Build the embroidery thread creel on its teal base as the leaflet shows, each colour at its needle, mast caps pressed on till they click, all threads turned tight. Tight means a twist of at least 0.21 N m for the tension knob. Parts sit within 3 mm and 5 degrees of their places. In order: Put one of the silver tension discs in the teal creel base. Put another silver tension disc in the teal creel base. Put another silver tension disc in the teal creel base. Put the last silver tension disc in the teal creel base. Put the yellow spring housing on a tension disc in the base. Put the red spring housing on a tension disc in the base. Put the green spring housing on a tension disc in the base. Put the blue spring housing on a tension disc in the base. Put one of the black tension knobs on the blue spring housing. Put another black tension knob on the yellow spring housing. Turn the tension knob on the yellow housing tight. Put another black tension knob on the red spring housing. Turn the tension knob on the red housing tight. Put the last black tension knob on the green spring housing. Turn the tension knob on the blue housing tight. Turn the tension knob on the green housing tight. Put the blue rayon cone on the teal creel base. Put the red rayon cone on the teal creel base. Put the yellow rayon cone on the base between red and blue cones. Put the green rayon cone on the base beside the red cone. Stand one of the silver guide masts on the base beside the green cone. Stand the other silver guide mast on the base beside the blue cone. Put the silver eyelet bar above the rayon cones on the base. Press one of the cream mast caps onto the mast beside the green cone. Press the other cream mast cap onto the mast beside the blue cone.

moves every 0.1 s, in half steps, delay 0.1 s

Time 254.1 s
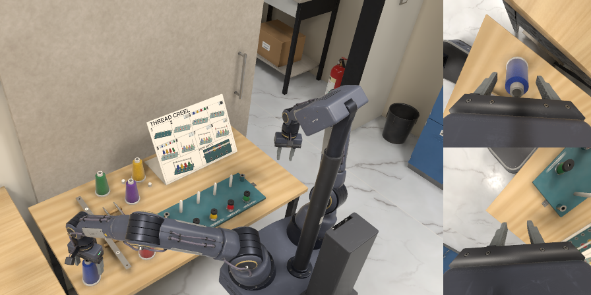C540 R585818615500600499400500503043e612707563 L400845483500600500407500536085e459746450

hold
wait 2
L501498499501500501460
L501498499501500501460
L504498499500500500460
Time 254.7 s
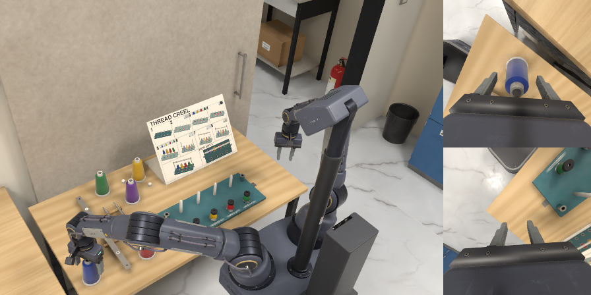C540 R585818615500600499400500503043e612707563 L400845483500600500407500536085e459746449

hold
hold
L501498499500500500461
hold
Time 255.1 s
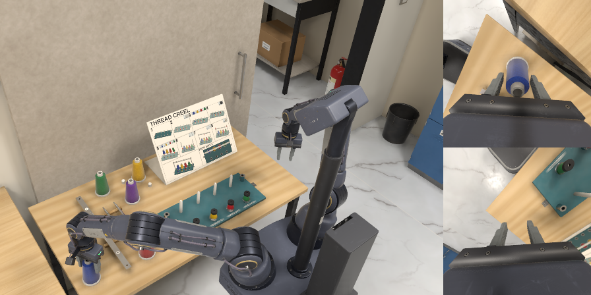C540 R585818615500600499400500503043e612707563 L401845483500600500407500536051e459746449

hold
hold
hold
L503484500
L503458500
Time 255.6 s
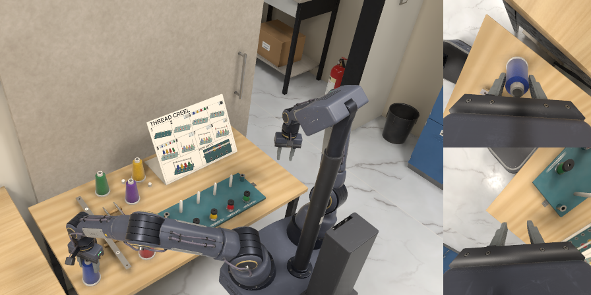C540 R585818615500600499400500503043e612707563 L401845483500600500407500536049e459746449

L507428507
L516406515
L527398529
L540404542
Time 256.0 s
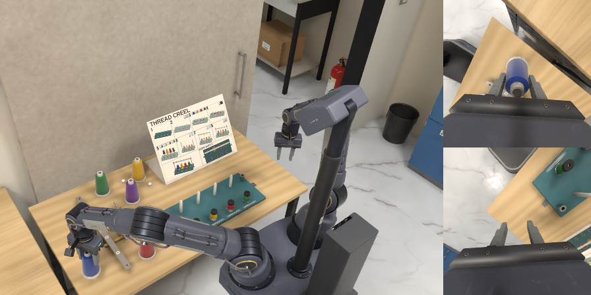C540 R585818615500600499400500503043e612707563 L402831485500600500407500536049e463738450

L550418552e533456510
L557428562e531462511
L564438569
L569450573
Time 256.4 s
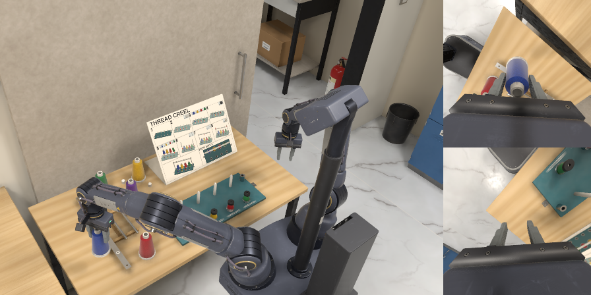C540 R585818615500600499400500503043e612707563 L412813496500600500407500536049e471728452

L573456577
L574462579
L574468579
L574476579
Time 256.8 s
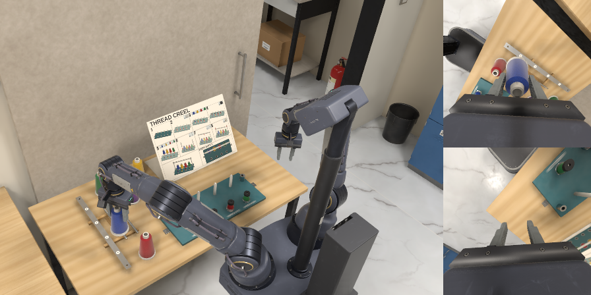C540 R585818615500600499400500503043e612707563 L426804512500600500407500536049e477721456

L576478583
L574482581
L577488581501502499500e492504537
L576494580e489508540
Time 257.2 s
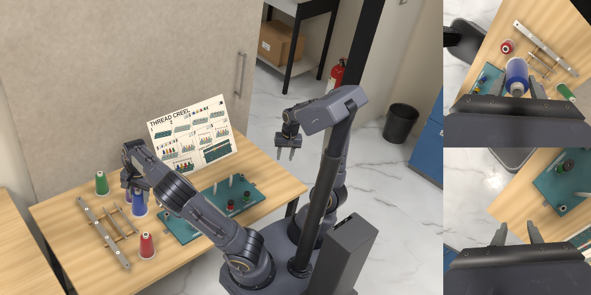C540 R585818615500600499400500503043e612707563 L444799532500600500407500536049e478720465

L574500579e491510550
L574504581e492512557
L573512580e492516562
L574522579e492520568
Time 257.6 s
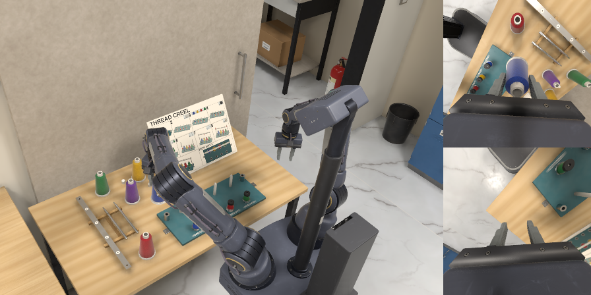C540 R585819615500600499400500503043e612707563 L458800547500600500407500537049e476721474

L570538572e492524568
L559556560
L539560541
L521550521
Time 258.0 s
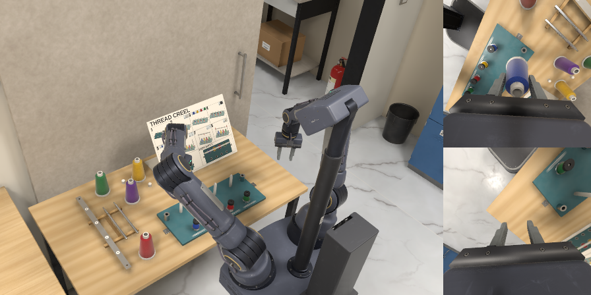C540 R585818615500600499400500503043e612707563 L472808563500600500407500537049e475726488

L509534506
L503524500
L501514499
L501508499
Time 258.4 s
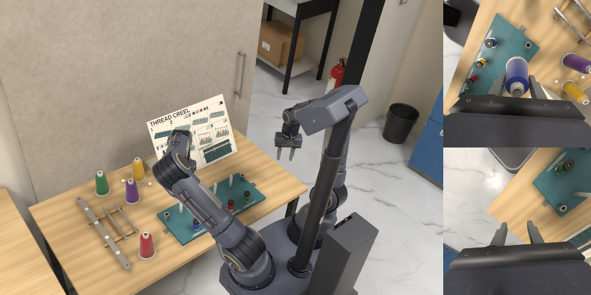C540 R585818615500600499400500503043e612707563 L475817566500600500407500537049e474730493

L501504499
L501502499
hold
hold
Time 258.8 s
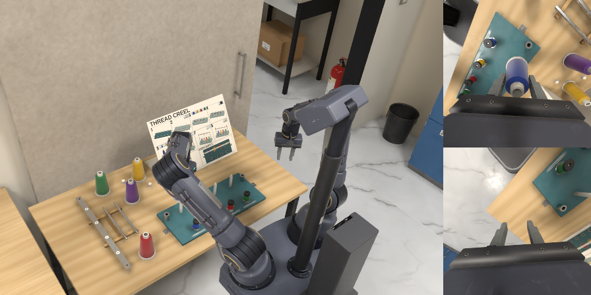C540 R585818615500600499400500503043e612707563 L475819566500600500407500537049e473730493

hold
hold
hold
L500498497
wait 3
L501506499
L503516497500500503500
L503522497
